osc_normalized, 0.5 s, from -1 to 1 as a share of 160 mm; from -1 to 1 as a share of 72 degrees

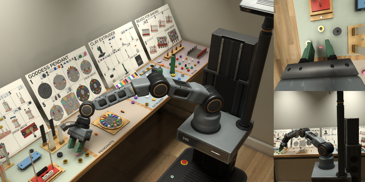R 653 -366 834, 56 3 -83, 6 -100 0, 34. Base. Camera 1348 519 1879, -66 -50 -56, -60 80 0

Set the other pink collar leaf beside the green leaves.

[0.012, 0.002, -0.061, 0.005, -0.002, 0.002, 0.27, 0.000, 0.000, 0.000]
